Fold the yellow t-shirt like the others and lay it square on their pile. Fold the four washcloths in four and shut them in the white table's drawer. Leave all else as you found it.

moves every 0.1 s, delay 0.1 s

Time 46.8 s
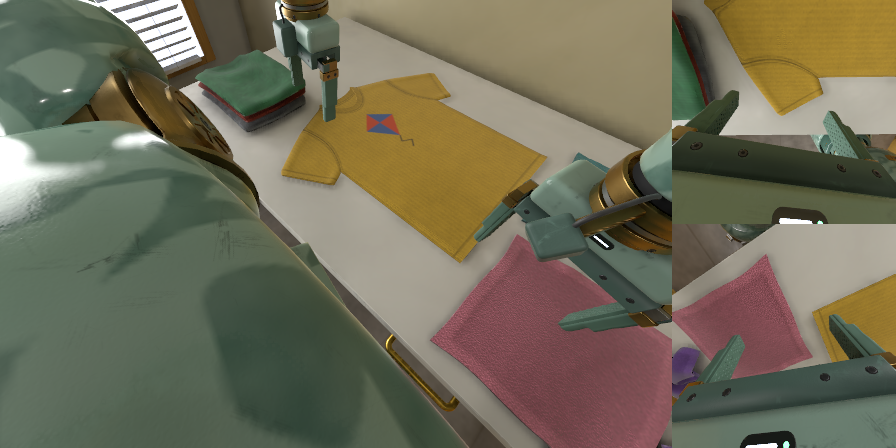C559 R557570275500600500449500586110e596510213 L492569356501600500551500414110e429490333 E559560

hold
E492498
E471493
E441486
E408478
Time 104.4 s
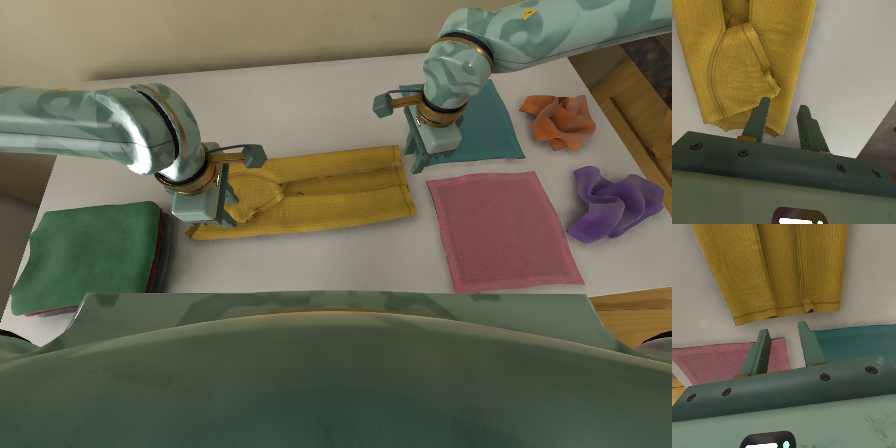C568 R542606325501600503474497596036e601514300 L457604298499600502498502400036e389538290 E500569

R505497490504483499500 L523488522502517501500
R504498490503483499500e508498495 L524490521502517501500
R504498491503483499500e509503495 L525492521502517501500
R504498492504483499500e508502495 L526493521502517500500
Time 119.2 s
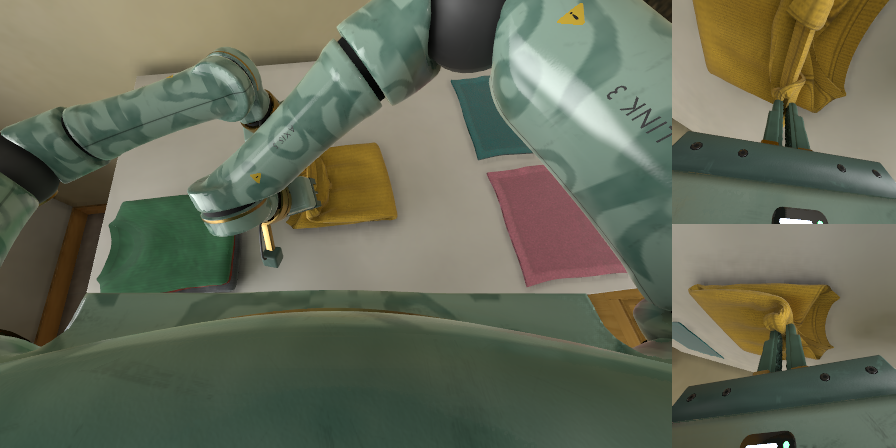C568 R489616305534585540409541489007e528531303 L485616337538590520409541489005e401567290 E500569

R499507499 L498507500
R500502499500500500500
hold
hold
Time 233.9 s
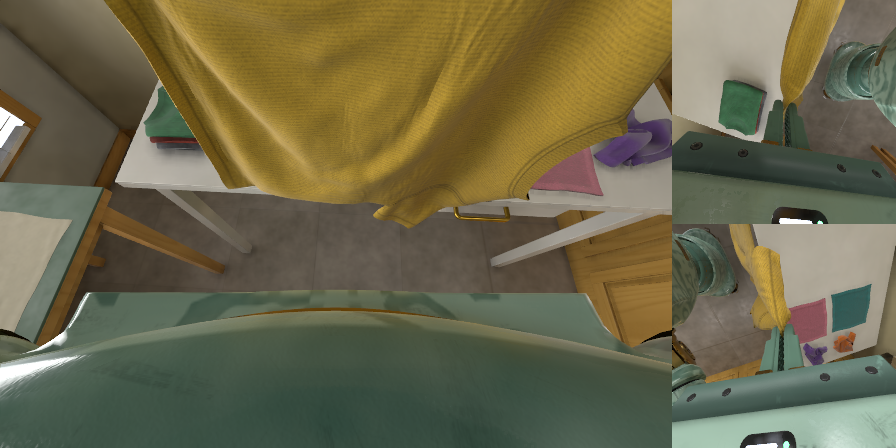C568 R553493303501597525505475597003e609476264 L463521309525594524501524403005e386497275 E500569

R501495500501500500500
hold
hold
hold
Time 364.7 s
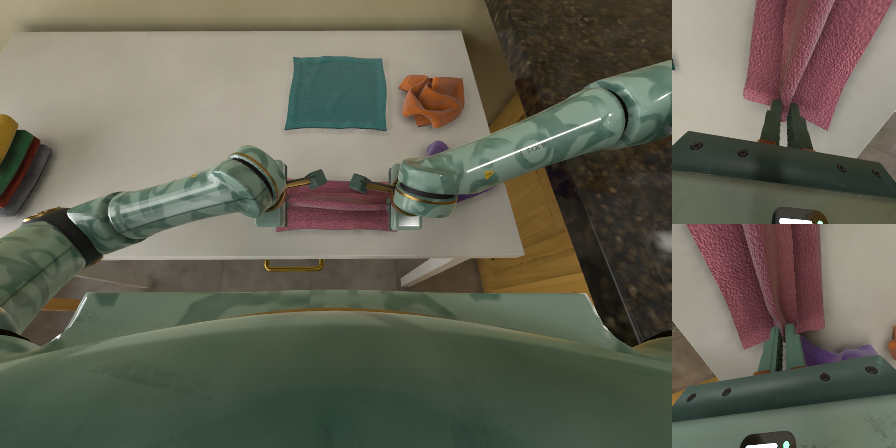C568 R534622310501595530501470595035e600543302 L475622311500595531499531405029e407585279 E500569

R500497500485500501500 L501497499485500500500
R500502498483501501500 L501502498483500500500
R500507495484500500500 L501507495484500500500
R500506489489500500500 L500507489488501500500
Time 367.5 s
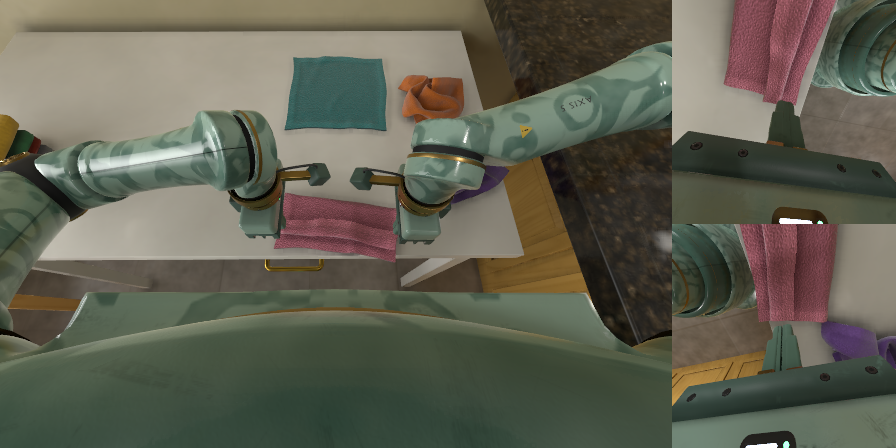C568 R532611292500600499504501600000e601540302 L477611294500600499496499400000e409574291 E500569

R492511512499505500500 L510511516499505500500
R492514511499504500500 L508514515499504500500
R492515510 L508515514500503500500
R494517508500501500500 L506518511e510518491
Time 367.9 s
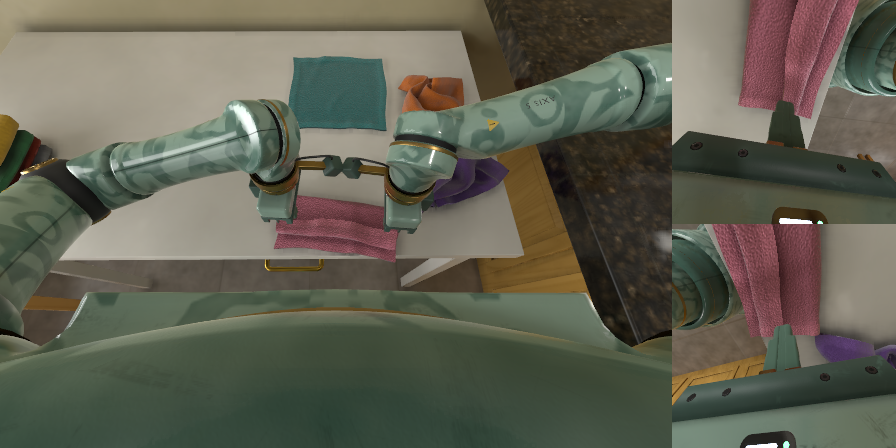C568 R528616297500600497511503599000e598544303 L481616301499600497489497401000e414579290 E500569

R495519505 L504519507e508519488
R497516502 L502516503e505515489
R499511500 L501511501
R500506499
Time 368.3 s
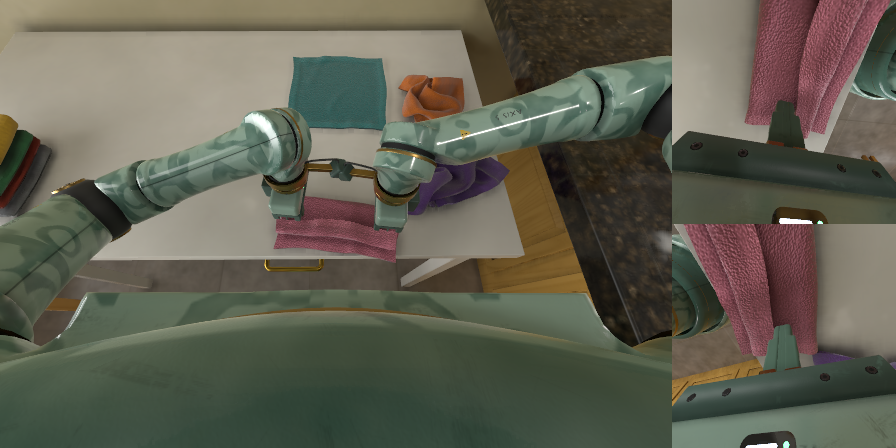C568 R527623299500600497511503599000e596548303 L483623304500600497488497401000e416585286 E500569

L500502499
L500500500
R500499500
hold
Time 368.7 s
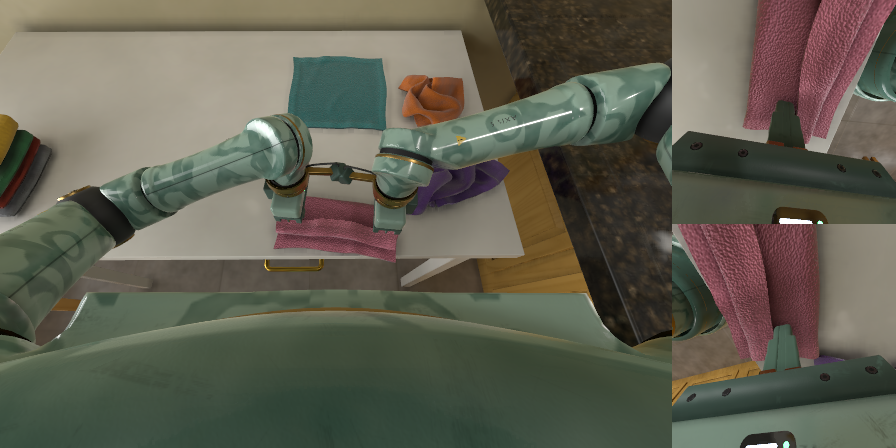C568 R527624299500600497511503599000e596548303 L483624304500600498488498401000e416585285 E500569

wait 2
R500500499 L500500499
R500501499 L500501499
hold
R500501500 L500501500
R500501500 L500501500
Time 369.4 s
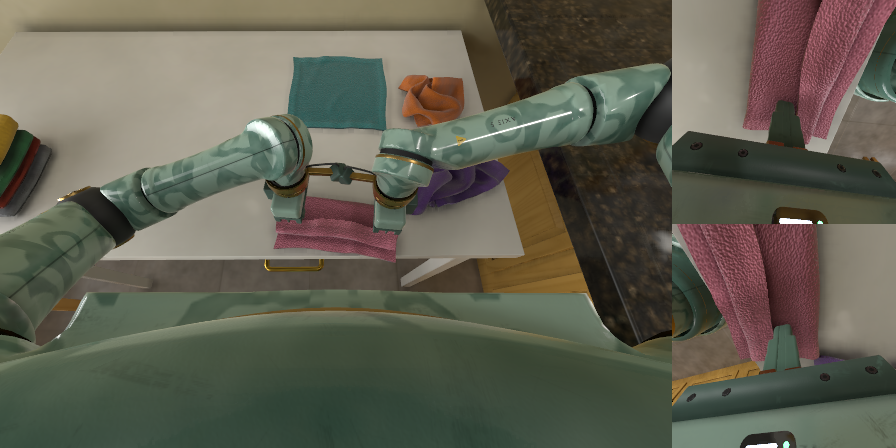C568 R527625299500600497511503599000e596549303 L483625304500600498488498401000e416585285 E500569

R500501499
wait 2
R500500500
hold
R500500499500500500540 L500500499500500500540
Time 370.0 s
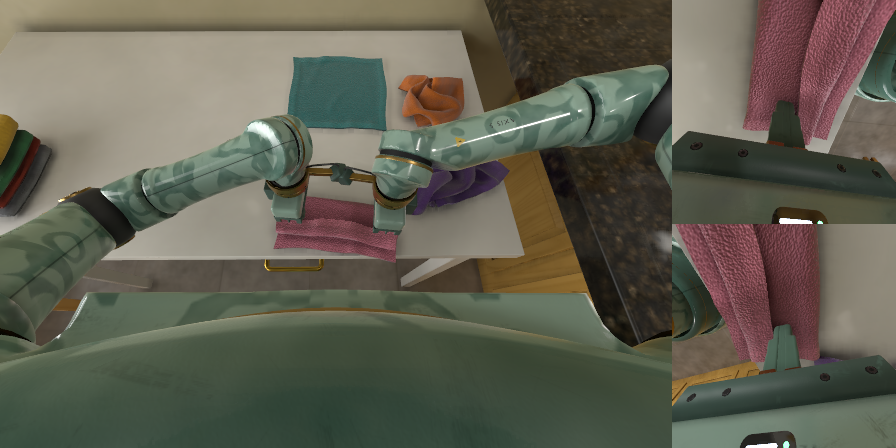C568 R527625299500600497511503599000e596549303 L483625304500600498488498401000e416586285 E500569

R500500499500500500540 L500501499500500500540
R500500500500500500540 L500501500500500500540
R500500500500500500540 L500501500500500500540
R500500500501500500538 L500501500500500500540
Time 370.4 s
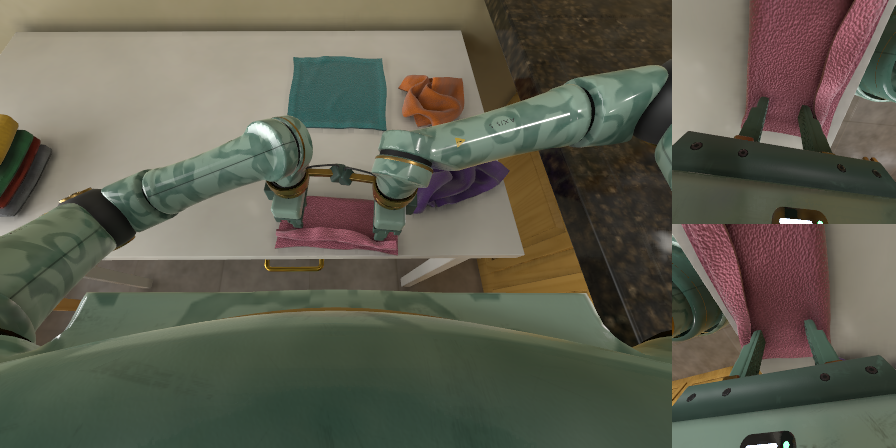C568 R527625299500600497511503599068e596549303 L483625304500600498488498401053e416586285 E500569

L500501499500500500524
hold
hold
hold
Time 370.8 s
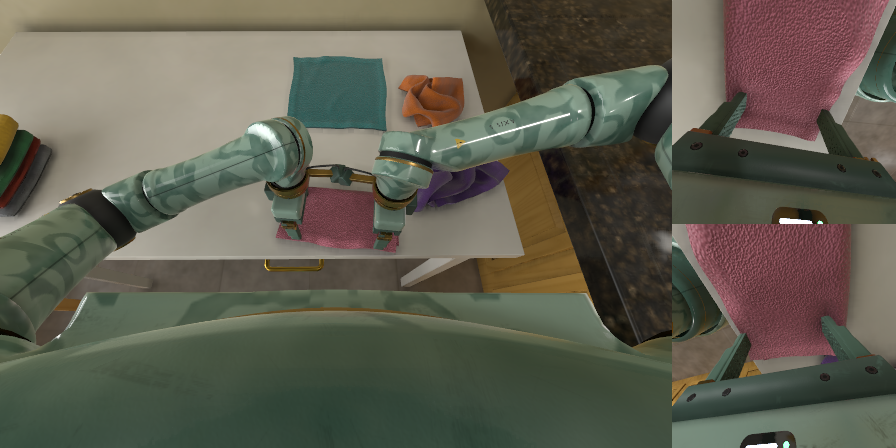C568 R527625299500600498511502599092e595549303 L483626304500600498488498401092e416586284 E500569

hold
L500501500
hold
hold
hold
hold
hold
hold
hold
hold
hold
hold
L500501500
hold
hold
hold
hold
hold
hold
hold
hold
hold
hold
hold
hold
hold
hold
hold
L500500500
hold
hold
L500501500
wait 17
R500494501 L500494500499500500500
R500488502499501501500 L499487502
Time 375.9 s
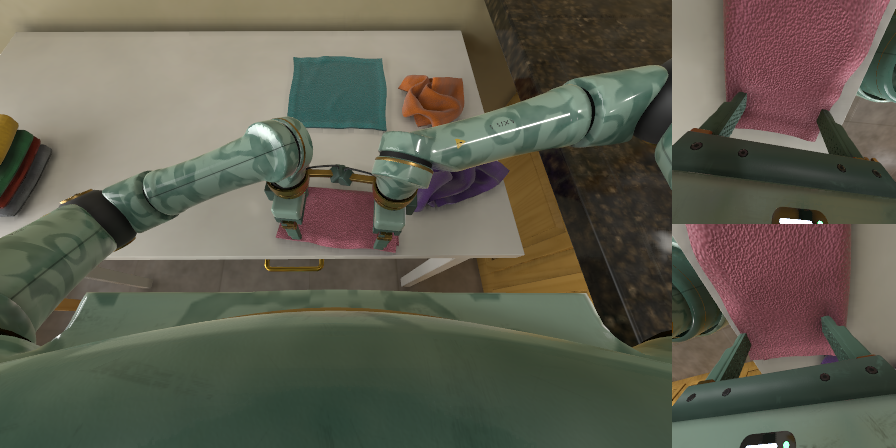C568 R527624299500600498511502599092e596548304 L483625304500600498488498401092e416585285 E500569

R501482506 L499481505
R502479510 L499478508
R502483510 L499481509
R501489509 L499488508
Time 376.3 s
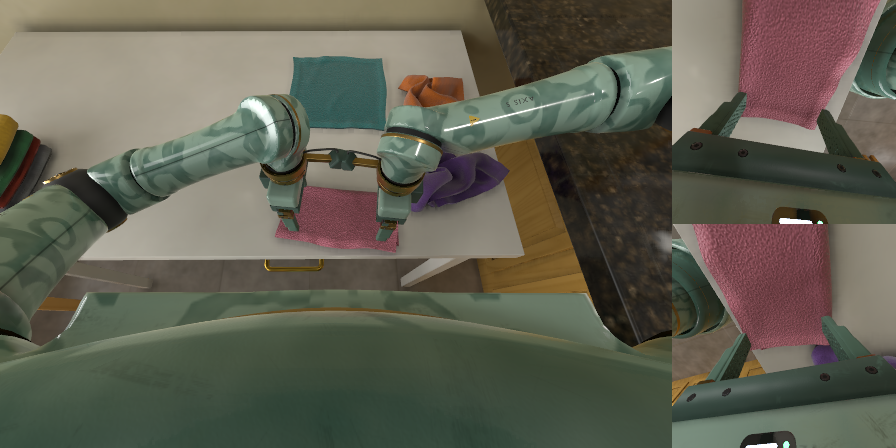C568 R527617303499600497512503599092e598543303 L483617307500600497489497401092e415579291 E500569

R500495505 L499495504
L500498501
L500499500
hold
R500499501500500500460 L500499501500500500460
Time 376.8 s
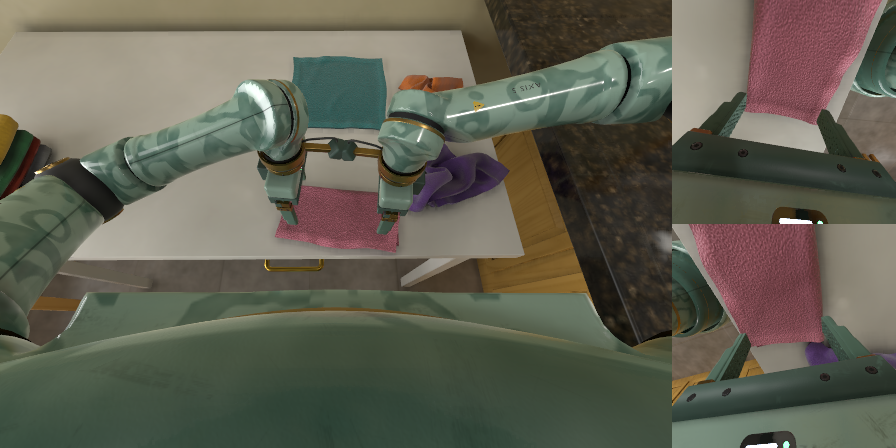C568 R527615304499600497512503599092e598542304 L482615308500600497489497401092e415577292 E500569

R501496509500499500460 L499496508500499500460
R502492519501498500460 L498492517500498500462e502496504
R502489529501497499487 L496489528501497500500e504494506
R502487537501496499500 L495488535501497500500e505491508
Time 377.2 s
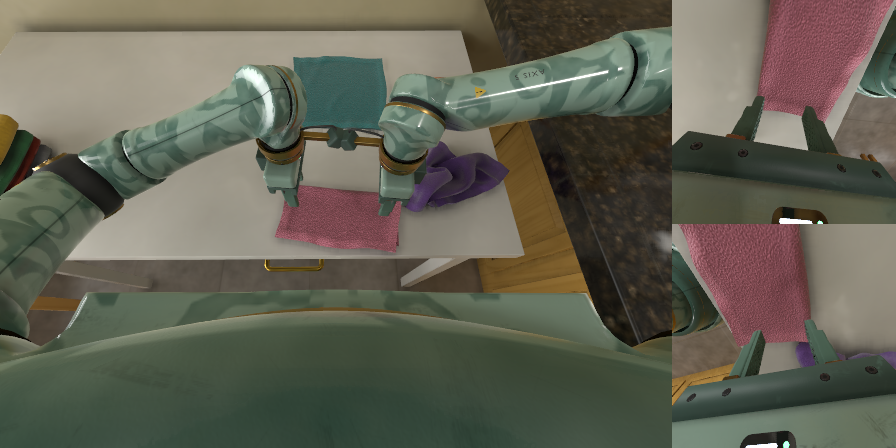C568 R528613311500600498509502600051e597539304 L482613315500600497491497400050e416576294 E500569

R503488541501496500500 L495489539501496500500e507491509
R504490542501496500500 L495491540501496500500e509493509
R504494542502496500500 L495493540501496500500e511495508
R503496543502496500500 L494496540502496500500
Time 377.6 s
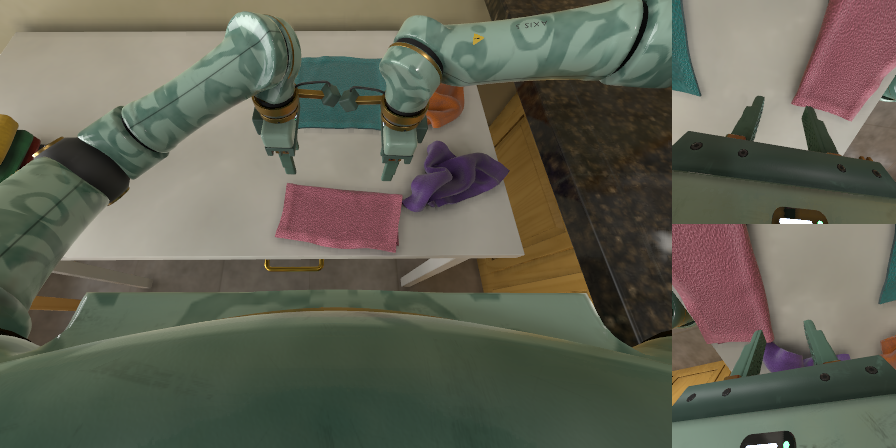C568 R529608329500600499503501600050e595535305 L479609332500600498497498400050e420572297 E500569

R503499543 L494499541
R503501542 L494502540
R503504542 L495505539
R503507542 L495507539500500500500
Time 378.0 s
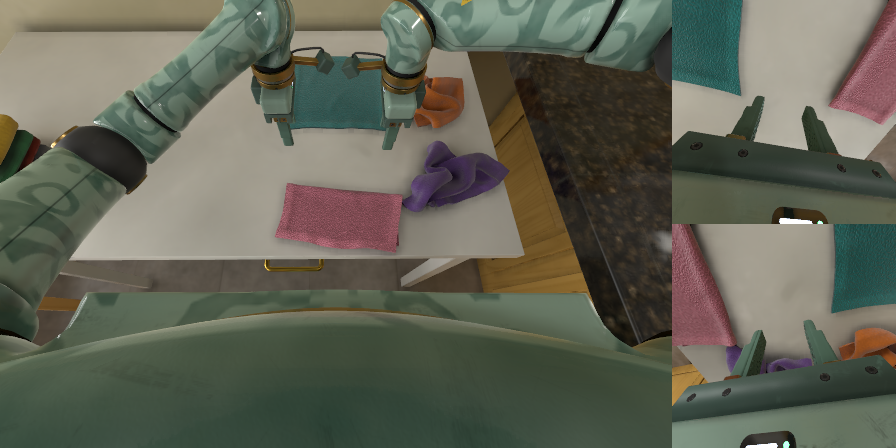C568 R531609348500600499501501600050e588536308 L477609350500600499499499400050e428571300 E500569

R503509541 L495509538
R503512540 L495513537
R503518536 L496519534
R503523531 L496524529501500500500
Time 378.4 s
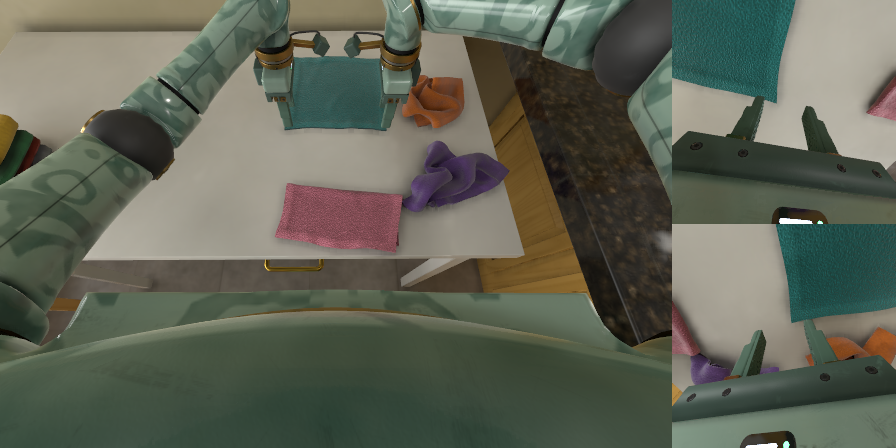C568 R532614365500600499501501600050e576540311 L475614366501600499499499400050e439567304 E500569

R502524520501499499500 L497523519
R501520510 L499519509
R500511503 L500511503
L500503501501500501500
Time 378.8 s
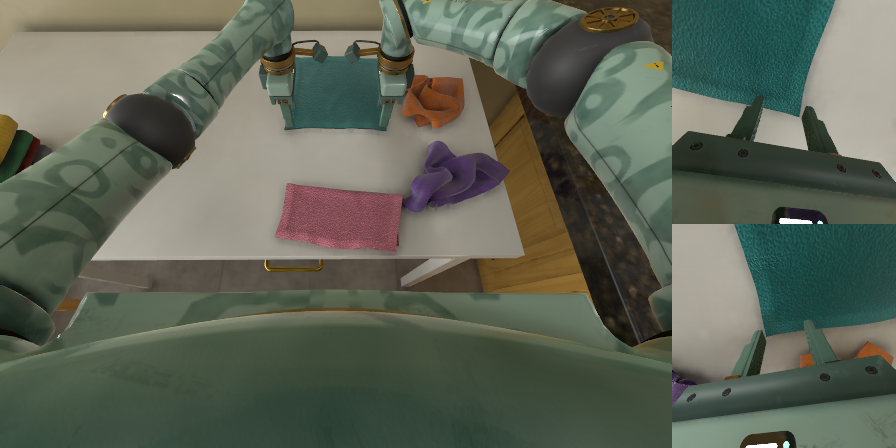C568 R533622371501600499500501600050e567547311 L474622372501600499499499400050e446564305 E500569

L500500500
hold
R500500499 L500500500
R500503500 L500502501
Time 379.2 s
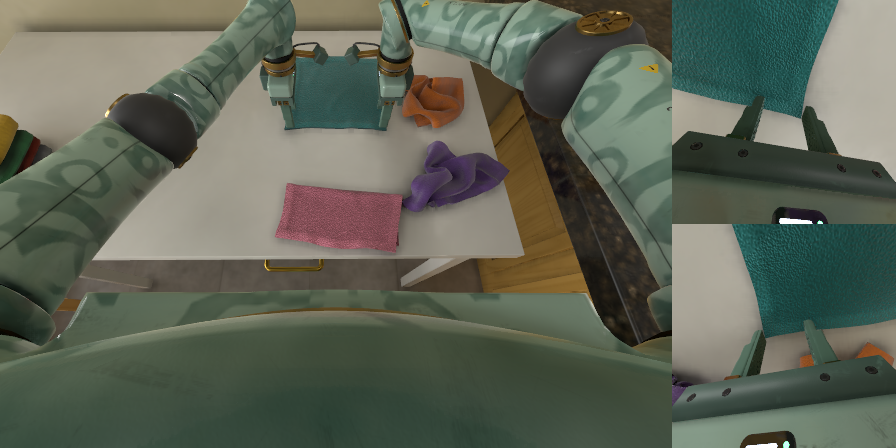C568 R533622371501600500500500600050e567547311 L474622372500600500499500400050e446564305 E500569

R499505500500501501500 L500505502
R499507500 L500507502
R500506501 L500506503
R500503501501500500500
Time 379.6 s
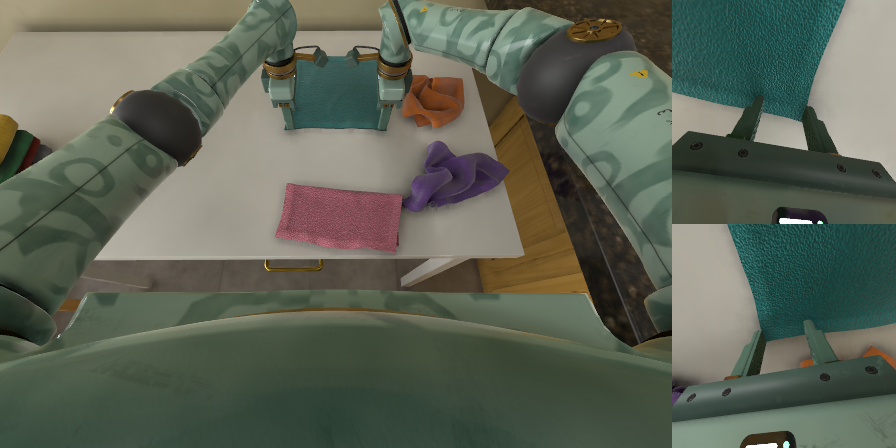C568 R532625371500600500501500600050e565549310 L474625374500600500500500400050e449563306 E500569

R500500500 L500500500501501500500
hold
L500500499500500500500
hold
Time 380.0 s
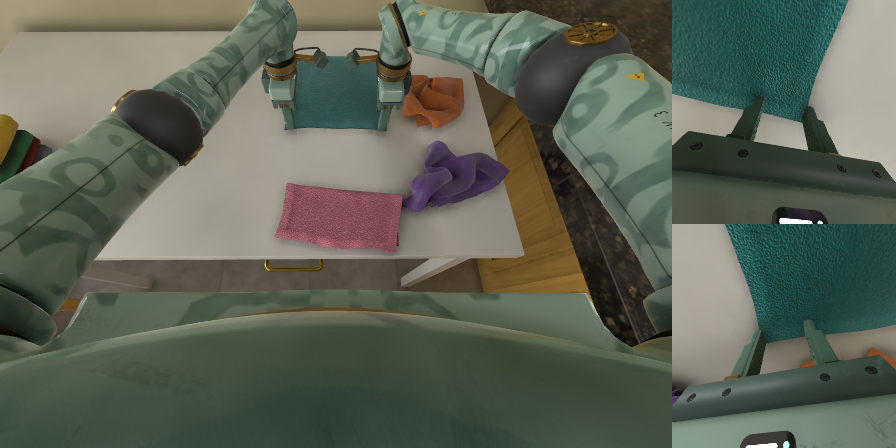C568 R532625371500600501501499600050e566549310 L474625374500600501499501400050e449563306 E500569

hold
R500500500
R500501500 L500501500
R500502499 L500502500
R500503499
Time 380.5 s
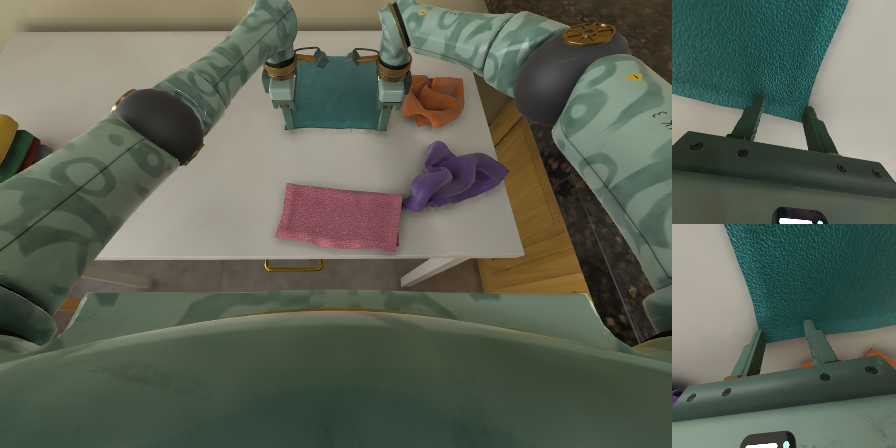C568 R532626371500600501501499600050e565549310 L474625374500600500499500400050e449563306 E500569

R500504499 L500502499
R500504500
R500504500
L500503499
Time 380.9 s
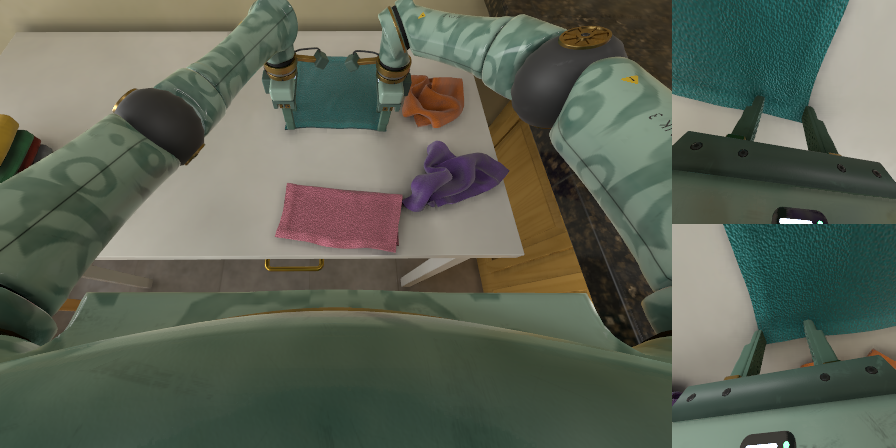C568 R532626372500600501501499600050e565550310 L474625374500600501499501400050e449563306 E500569

hold
hold
R500503499499500500490 L500503499499500500490
R500503499499500500490 L500503499499500500490
R500504499500500500490 L500503499499500500490
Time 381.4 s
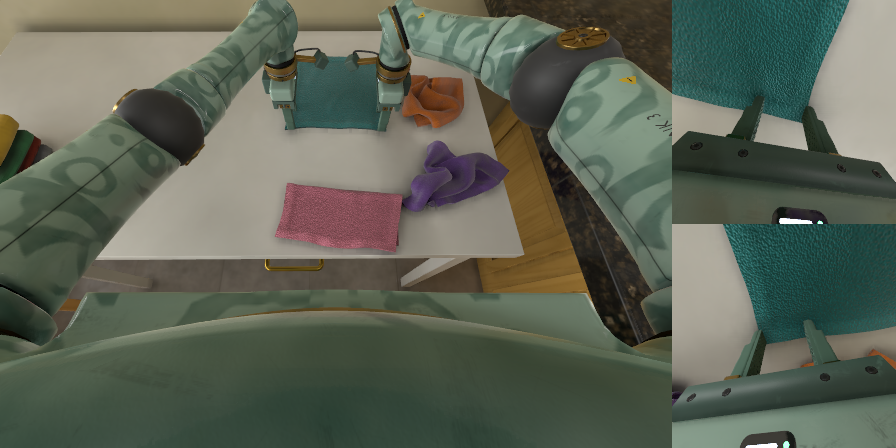C568 R532626372500600500501500600041e564550310 L474625374500600501499501400040e449563306 E500569

R500503499500500500490 L500503499499500500490
R500503499499500500490 L500503499499500500490
R500503499499500500490 L499503499499500500490
R500504499500500499490 L499503498499500500490
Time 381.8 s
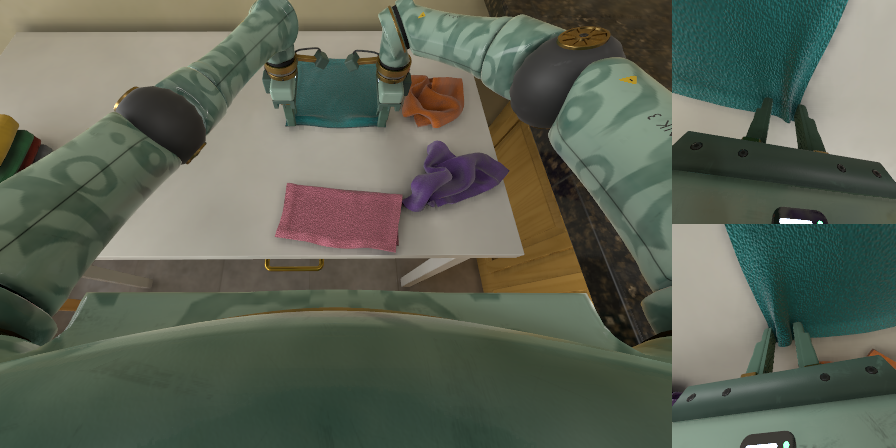C568 R532626372499600501501499600022e565550310 L474625374500600501499501400022e450562306 E500569

R500504499500500499490 L499503498499500500490
R500503499499500500492 L499503499500500500490
R500503498499500500493 L499503499500500500493
R500503498500500500494 L499503499499500500493
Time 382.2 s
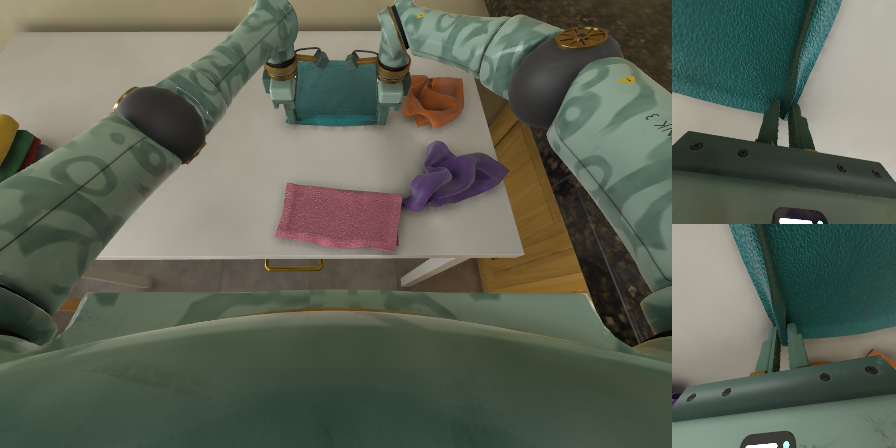C568 R532626372500600501501499600011e564550310 L474625374500600501499501400010e449563306 E500569

R500503499500500500495 L499503499499500500495
R500504499499500500495 L499503499500500500495
hold
hold
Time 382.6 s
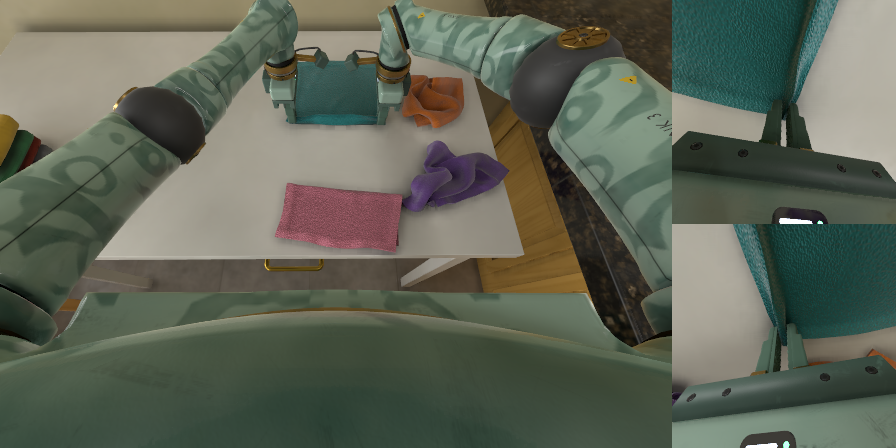C568 R532626372500600501501499600010e564550310 L474625374500600501499501400008e449563306 E500569

L499504499
R500503499
L499503499
hold
R500504499
hold
hold
R500503499
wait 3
R500495496 L498496497
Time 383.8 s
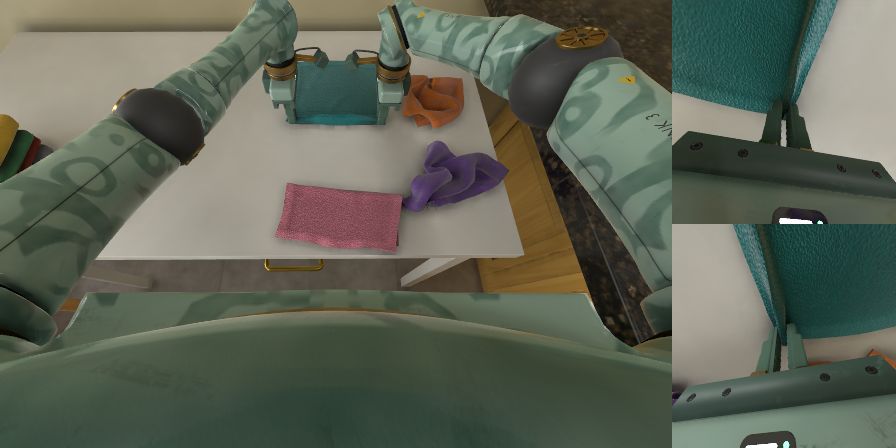C568 R532626372500600501501499600010e564550310 L474625374500600501499501400008e449563306 E500569

R500486494 L498487494
R501474491 L497477490499500501500
R500466487 L498469487
R500463484 L498464485
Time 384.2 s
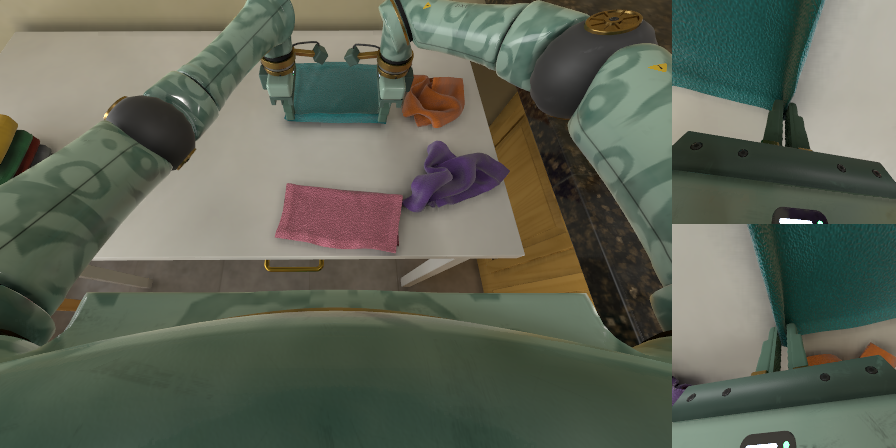C568 R532619369500600501501499600010e573542311 L474618371500600500499500400005e442565305 E500569

R500464483 L498464484
R501466481 L498465483499499500500
R501467479 L498466481
R500467477 L499466479500500500500
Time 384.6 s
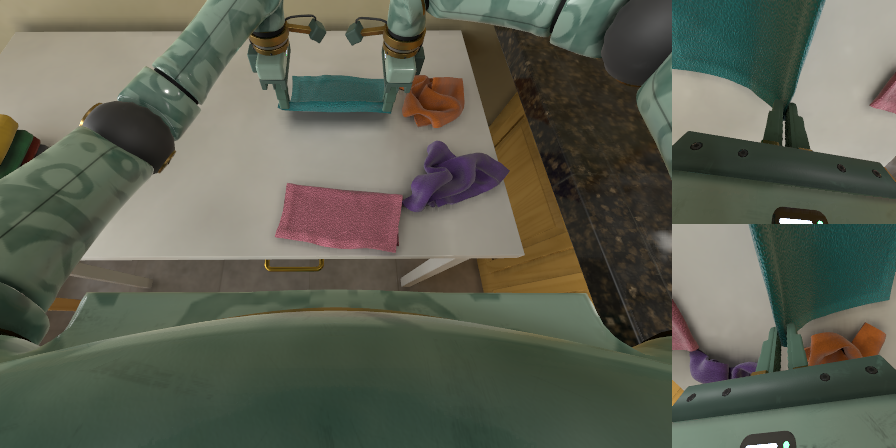C568 R532604361500600501501499600010e583532310 L474604363500600500499500400005e434565304 E500569

R500468476 L499467478e474481504
R500469475 L499468477e471473505
R500470474 L499469475
R500472473 L499471473
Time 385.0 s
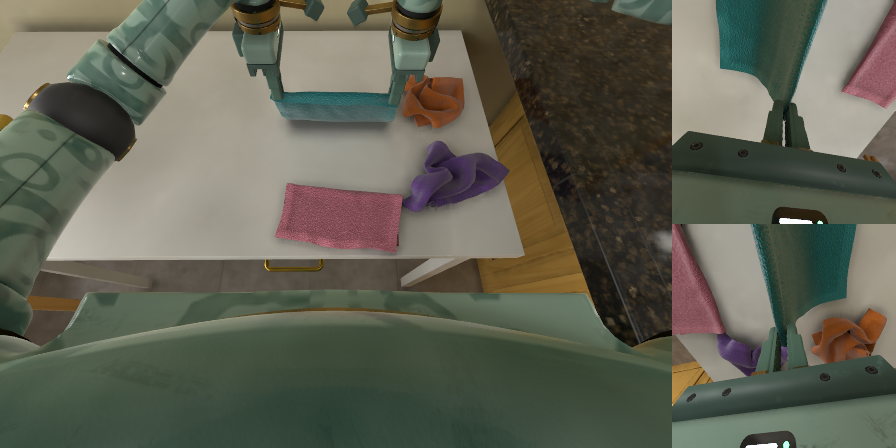C568 R532591351500600501501499600009e590524307 L474590354500600500499500400005e423556306 E500569

R500472471 L499472472500500500500
R500474470 L499474470e478470499
R501476469 L499476468
R501478467 L499477467
